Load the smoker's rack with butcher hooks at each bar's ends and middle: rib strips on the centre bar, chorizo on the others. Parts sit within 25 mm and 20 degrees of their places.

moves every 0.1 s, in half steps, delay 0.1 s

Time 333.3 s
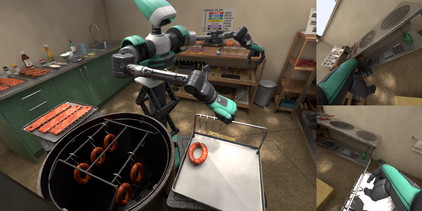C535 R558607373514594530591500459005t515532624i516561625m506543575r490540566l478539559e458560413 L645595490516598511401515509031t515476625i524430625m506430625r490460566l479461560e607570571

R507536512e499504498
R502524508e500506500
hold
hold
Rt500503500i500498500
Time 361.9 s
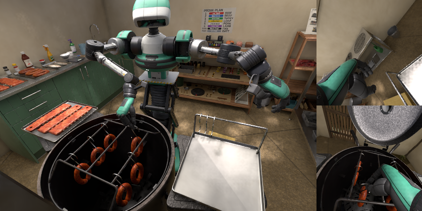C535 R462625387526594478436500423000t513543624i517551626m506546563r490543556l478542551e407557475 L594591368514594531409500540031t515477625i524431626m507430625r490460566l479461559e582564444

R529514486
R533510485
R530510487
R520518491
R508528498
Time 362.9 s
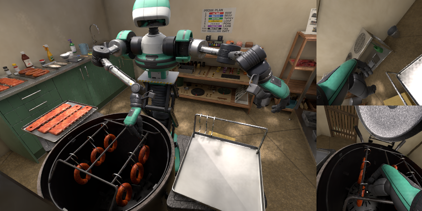C535 R469637384526594478437500423000t513543625i517551625m506546563r490543556l478542551e415564472 L594591368514594531409500540031t515477625i524431626m507430625r490460566l479461559e582564444

Rt501497500i499503500m500498507r500497505l501498505
Rt501495500i499505500m500500506r500497504l500500504
Rt501492500i499508500m500500504r500498503l501500503
R498500501t501487500i499512500m500500503r500500502
Rt500489499i499509500r500500502l501500502
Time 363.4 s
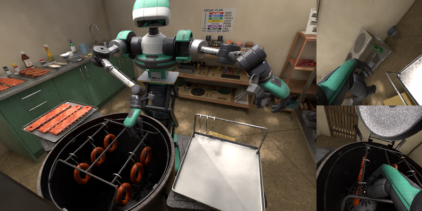C535 R468639384526594478437500423000t515538625i516556625m506544571r490539562l478540556e414564472 L594591368514594531409500540031t515477625i524431626m507430625r490460566l479461559e582564444

Rt500494500i499505500m500500502r500500502l500500502
Rt500498500r500500502
Rl500500502
Rr500501501
Rr500501501
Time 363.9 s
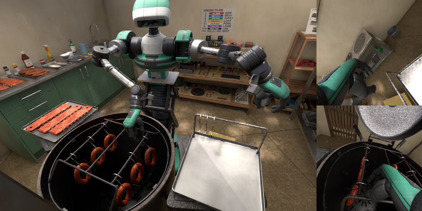C535 R468639384526594478437500423008t515531624i515564625m507544574r490539565l478539559e414564472 L594591367514594531409500540031t515477625i524431626m507430625r490460566l479461559e582564444

Rt499497501
Rt499496501
hold
Rt499496500
hold
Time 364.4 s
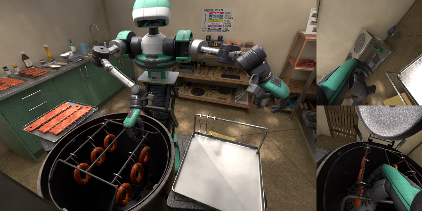C535 R468639384526594478437500423008t515531624i515564625m507544574r490540566l479539560e414564472 L594591367514594531409500540031t515477625i524431626m507430625r490460566l479461559e582564444

Rt499495500
hold
hold
hold
Rt499495501
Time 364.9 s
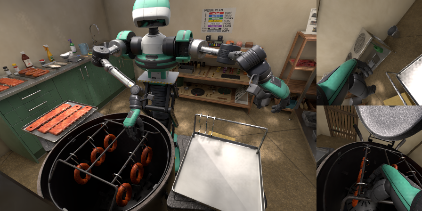C535 R468639384526594478437500423008t515530624i515564625m507544574r490540566l479539560e414564472 L594591367514594531409500540031t515477625i524431626m507430625r490460566l479461559e582564444

hold
Rt499494501
hold
hold
hold
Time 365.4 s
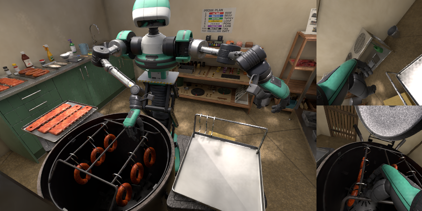C535 R468639384526594478437500423009t515530624i515564625m507544574r490540566l479539560e414564472 L594591367514594531409500540031t515477625i524431626m507430625r490460566l479461559e582564444

hold
Rt499494501
hold
hold
hold
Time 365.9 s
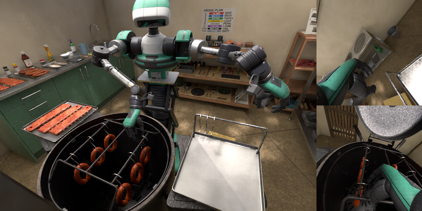C535 R468639384526594478437500423009t515529624i515564625m507544574r490540566l479539560e414564472 L594591367514594531409500540031t515477625i524431626m507430625r490460566l479461559e582564444

hold
hold
hold
hold
hold
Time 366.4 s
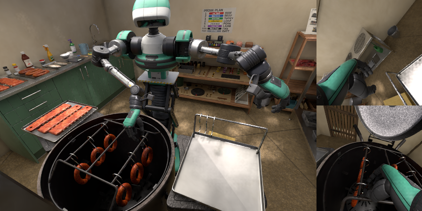C535 R468639384526594478437500423010t515529624i515564625m507544574r490540566l479539560e414564472 L594591367514594531409500540031t515477625i524431626m507430625r490460566l479461559e582564444

hold
hold
hold
hold
hold
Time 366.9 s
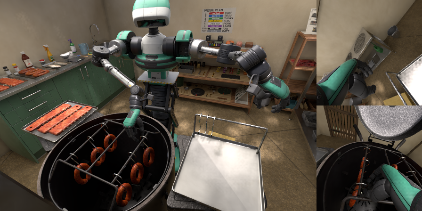C535 R468639384526594478437500423010t515529624i515564625m507544574r490540566l479539560e414564472 L594591367514594531409500540031t515477625i524431626m507430625r490460566l479461559e582564444

hold
hold
hold
R501486506
R496470509
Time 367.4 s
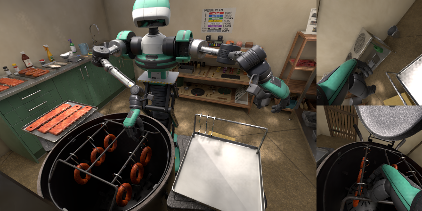C535 R468639384526594478436500423010t515529624i515564625m507544574r490540566l479539560e414564472 L594591367514594531409500540031t515477625i524431626m507430625r490460566l479461559e582564444

R489444513500498500500
R479430516500496500500t500502500e466456517 Le501500502
R466436522499492503500t501504499
R452452530500486504500t501504499
R435466540500476507500
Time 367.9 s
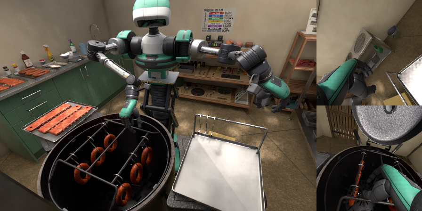C535 R464626387526594479439499421012t515526625i515564625m507544574r490540566l479539560e407556475 L594591368514594531409500540031t515477625i524431626m507430625r490460566l479461559e582564444

R421470550500470507500t500501500e413472562
R412472555501466509500e409474575
R408472557499464510500e414478584
R408472557499462510500e422484589
R408472557499460510500e429492594
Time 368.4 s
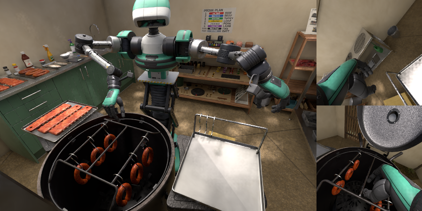C535 R443618400524596485462495408010t515529624i515564625m507544574r490540566l479539560e386550492 L594591368514594531409500540031t515477625i524431626m507430625r490460566l479461559e582564444

R408472557502460511500e439496595
R408474557500462512500e448504594
R407472556500462512500
R407472556500460512500
R407472556500460512500
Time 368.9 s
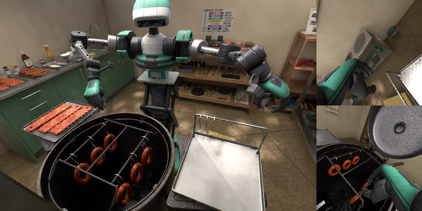C535 R420611416519598492496493400010t515529624i515564625m507544574r490540566l479539560e370550517 L594591368514594531409500540031t515477625i524431626m507430625r490460566l479461559e582564444

R406472557502462511500
R406472557502462511500
R408474557502462511500
R408474557502462511500e495512551
R408474557502462511500
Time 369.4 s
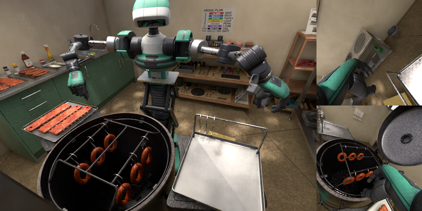C535 R396604431511599497531494405010t515529624i515564625m507544574r490540566l479539560e364557537 L594591368514594531409500540031t515477625i524431626m507430625r490460566l479461559e582564444

R407472558502462511500
R408476557502464511500
R415476553502466511500
R427478546502470508500
R446484534501480506500
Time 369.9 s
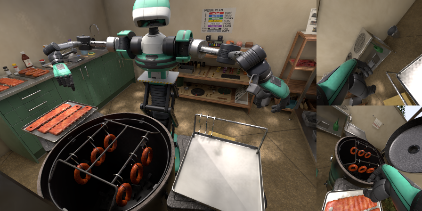C535 R373597446503600499561497421010t515529624i515564625m507544574r490540566l479539560e364560546 L594591368514594531409500540031t515477625i524431626m507430625r490460566l479461559e582564444

R466490522502488503500
R484494509
R495498503503498501500
hold
hold
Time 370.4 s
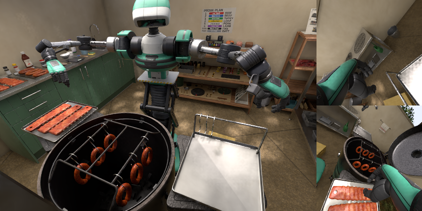C535 R364595451501600500569499428010t515529624i515564625m507544574r490540566l479539560e364560546 L594591368514594531409500540031t515477625i524431626m507430625r490460566l479461559e582564444

Li500499500
Lt499503501i499494501m499504498
Lt499514502i497483502m498517487
Lt500525501i497473501m499525469
Lt501528498i493472497m500522460
Lt501521497m501510468
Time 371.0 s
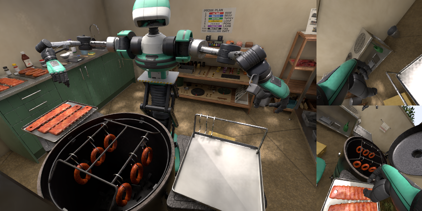C535 R364595451500600500569500428010t515529624i515564625m507544574r490540566l479539560e364560546 L594591368514594531409500540044t515489627i522413628m505447611r490460566l479461559e582564444

Lt500513497i495491497m501502480
hold
Lm500500495
hold
Rt507503500i500504501m500500502
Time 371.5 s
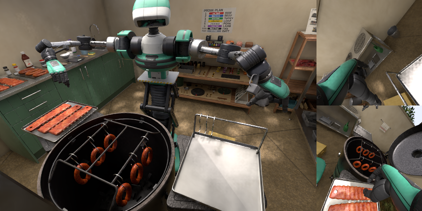C535 R364595451500600500569500428010t515529624i515564625m507544574r490540566l479539560e364560546 L594591368514594531409500540071t515512623i515395624m506457574r490460566l479461559e582564444

Rt532517495i500527500m499502519r500497508l500499503
Rt548536482i504557489m496536548r498515541l499502522
Rt543551466i508567475m496589539r493562553l491529543
Rt515556457i509550474m499605506r493598527l482573529
Rt493543465i508524482r494590491l482579503
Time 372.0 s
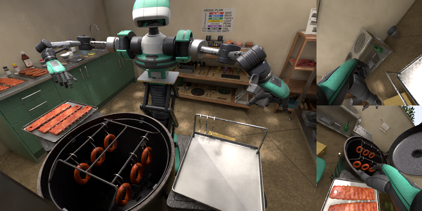C535 R364595451500600500569500428030t568570601i520627611m502602627r486573619l476552595e364560546 L594591368514594531409500540071t515512623i515395624m506457574r490460566l479461559e582564444

Rt495520481l487553484
Rt496505495i500496504m501503497l498515491
Rt499490508i493472521m499470518r501490508l500501499
Rt490476514i491439528m500418514r503445521l503475514
Rt478463511i493419519m501403480r506407497l512435505
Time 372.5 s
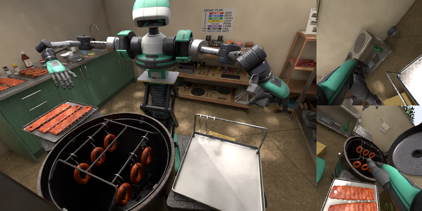C535 R364595451500600500569500428019t560596581i521625614m504634618r483636606l460617591e364560546 L594591368514594531409500540071t515512623i515395624m506457574r490460566l479461559e582564444

Rt466457498i498435504m503428452r507415457l516425476
Rt473467492m502471456r506453450l513448458
Rt482480493l507483468
Rt492491498l503498489
Rt496496498i501496499r500500495l501500495
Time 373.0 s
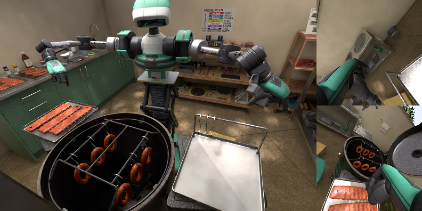C535 R364595451500600500569500428000t524547581i517549625m506544575r490540570l477538564e364560546 L594591368514594531409500540071t515512623i515395624m506457574r490460566l479461559e582564444

Rt498498499m500500499 B501495499
B502483499
Ri500501500 B504469500
B506458500
B507451499
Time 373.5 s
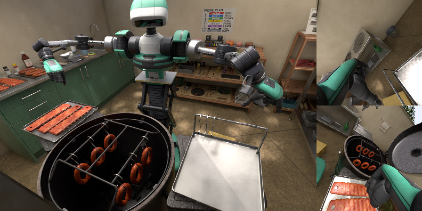C535 R358594452500600500569501427000t521544580i518547624m506544574r490540566l478538560e357560547 L587592369513594532409499540071t515512623i515395624m506457574r490460566l479461559e575564446

Ri500498500 B507450499
B506455499
Ri500498500 B504466500
Ri500502501 B502481500
B503490500
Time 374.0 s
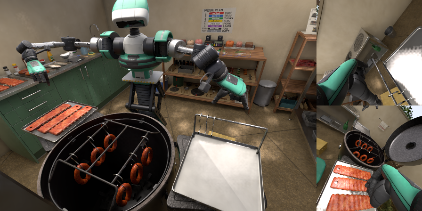C535 R332596458501600500569499427000t521544580i518546624m506544574r490540566l478538560e335560552 L562590374515594531409501541071t515512623i515395624m506457574r490460566l479461559e552564450

B507484499
B513470500
B516460500
B517460499
B513468499
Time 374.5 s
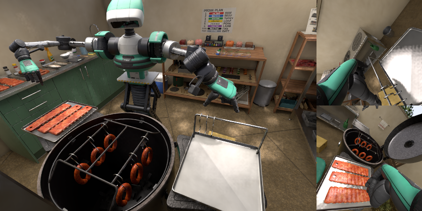C535 R320594456500600500569500427000t521544580i518548625m506544574r490540566l478538560e322560552 L550591372513594531409499541071t515512623i515395624m506457574r490460566l479461559e539564450

B507483500
R530486499
hold
hold
hold
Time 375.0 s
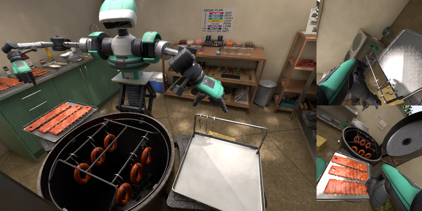C535 R315594456500600500569500427000t521544580i518548625m506544574r490540566l478538560e313560551 L544591372513594531409499541071t515512623i515395624m506457574r490460566l479461559e530564449

hold
hold
hold
hold
hold
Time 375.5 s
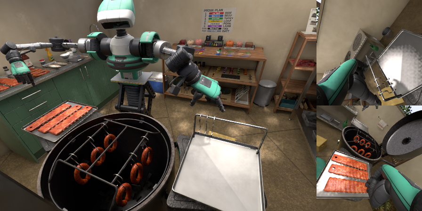C535 R312595457501600500568500427000t521544580i518548625m506544574r490540566l478538560e312560552 L541590372514594531409500541071t515512623i515395624m506457574r490460566l479461559e530564449

hold
R508508502500498500500 L495510503t500496501i500504501
R524516505500494500500 L498522508499502498500t500491501i500510501
R553526508498490501500 L522538510t500488501i500512501
R581534513498488501500 L544546509t500487501i500510500
